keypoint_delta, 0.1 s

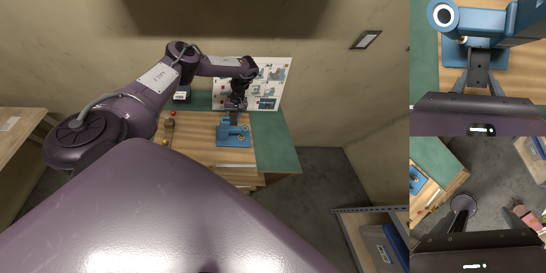R 459 263 16, 0 100 0, 77 0 -64, 110. L 152 609 469, -2 98 -21, -100 0 7, 47. Base. Head 40 59. Camera 686, 0 86 51, 100 0 0

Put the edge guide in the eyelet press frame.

R499500500501500501500500501 L499505469514500497491499500 B500500500
